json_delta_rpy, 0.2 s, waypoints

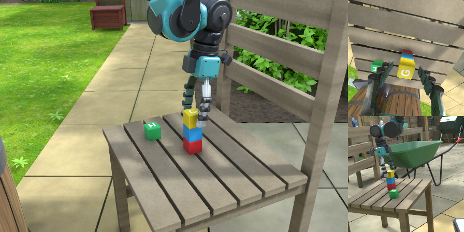R 349 619 541, -6 -15 -99, 93 -36 0, 72. Camera 860 65 920, -65 61 -45, 69 72 -2

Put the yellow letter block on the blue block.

{"arm": {"position": {"x": -0.4, "y": -0.7, "z": 16.4}}}
